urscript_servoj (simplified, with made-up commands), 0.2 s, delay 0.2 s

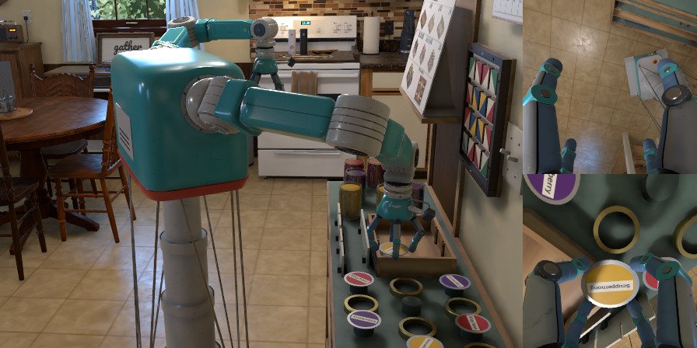R joints 58 82 -80 112 -97 65 75, 381 -402 97, 0 0 -100, -85 52 0, 64, tips 0 -38 123, 39 0 123, 0 39 123, -39 0 123. L joints 78 84 -64 117 -76 92 -7, 390 342 308, 0 0 -100, 53 -85 0, 126, tips 0 73 123, 73 0 123, 0 -73 123, -73 0 123. Torso joints 567. Base. Camera -350 -1399 687, 36 87 -32, 92 -39 -2
right: servoj([1.0153, 1.4346, -1.4004, 1.9537, -1.6920, 1.1291, 1.3152])
right: rq_move(126)
right: set_thumb([0.000, -0.038, 0.123])
right: set_index([0.039, 0.000, 0.123])
right: set_middle([0.000, 0.039, 0.123])
right: set_ring([-0.039, 0.000, 0.123])
left: servoj([1.3596, 1.4696, -1.1140, 2.0406, -1.3306, 1.6077, -0.1283])
left: rq_move(0)
left: set_thumb([0.000, 0.073, 0.123])
left: set_index([0.073, 0.000, 0.123])
left: set_middle([0.000, -0.073, 0.123])
left: set_ring([-0.073, 0.000, 0.123])
set_torso([0.567])
set_base([0.000, 0.000, 0.0000])

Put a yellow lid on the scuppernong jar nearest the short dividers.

right: servoj([1.1695, 1.1652, -1.4096, 1.9555, -1.7133, 1.2606, 1.0891])
right: rq_move(133)
right: set_thumb([0.000, -0.037, 0.123])
right: set_index([0.036, 0.000, 0.123])
right: set_middle([0.000, 0.036, 0.123])
right: set_ring([-0.036, 0.000, 0.123])
left: servoj([1.3605, 1.4701, -1.1132, 2.0404, -1.3295, 1.6090, -0.1286])
set_base([0.000, 0.000, -0.0006])
